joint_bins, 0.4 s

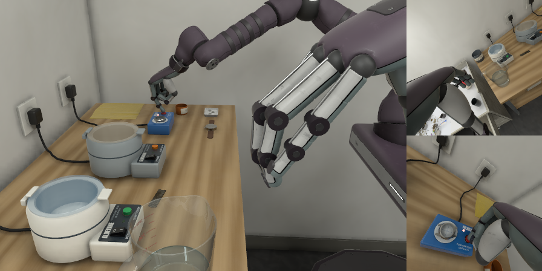R joints 13 48 22 79 -79 38 63, 799 -248 874, 0 0 -100, 97 -23 0, 0, tips 22 46 89, 16 41 140, 6 35 80, -9 32 70, -22 32 63. L joints -69 -30 -65 94 -47 62 0, 488 534 1118, 0 0 -100, -100 0 0, 114, tips 15 24 137, 21 -109 141, 4 -109 141, -13 -110 136, -28 -111 118. Torso joints 448. Camera 598 792 1259, 6 -91 -42, -100 -6 0

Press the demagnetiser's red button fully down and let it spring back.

127 125 131 125 134 133 122 0 128 128 128 128 131 130 128 128 128 128 128 128 128 128 128 128 128 128 128 128 128 128 255 128 128 128 128 128 128 128 128 128 128 128 128 128 128 128 128
